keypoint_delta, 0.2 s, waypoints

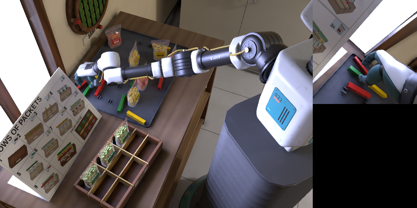R -313 1173 943, -15 99 7, -96 -16 25, 32, tips 15 23 124, 24 70 125, 6 70 125, -10 40 67, -22 39 60. Base. Camera 2044, 0 82 58, 100 0 0

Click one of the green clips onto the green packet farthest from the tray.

R499500500505501499497500501t500500500i500501500m500500500r500500500l501500499 B500500500
